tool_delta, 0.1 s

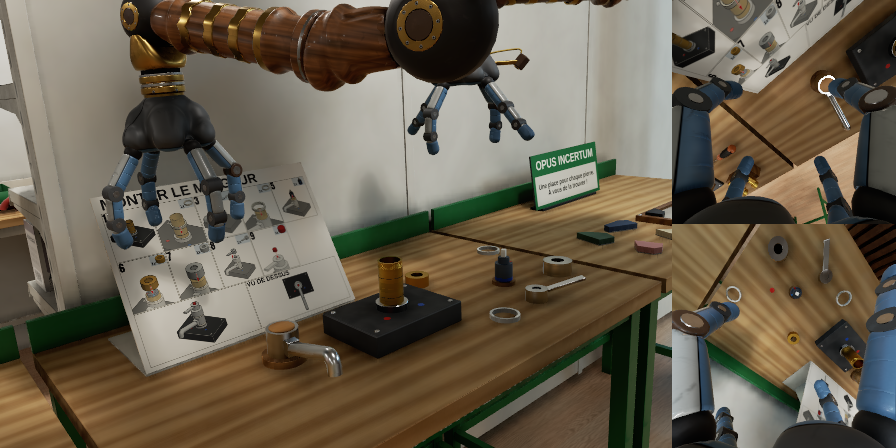R 247 138 1175, 0 100 0, -80 0 -60, 160, tips 0 -92 179, 146 0 158, 0 87 179, -146 0 158. L -236 186 827, 1 100 0, 73 0 69, 160, tips 0 92 179, 88 0 179, 0 -88 179, -88 0 179. Base. Camera 427, -2 24 97, 100 7 0

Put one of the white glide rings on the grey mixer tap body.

R533520539500500504485t500507500i500500500m500489500r500500500 L501480518501501500485t500493500i489500500m500511500r511500500 B500500500
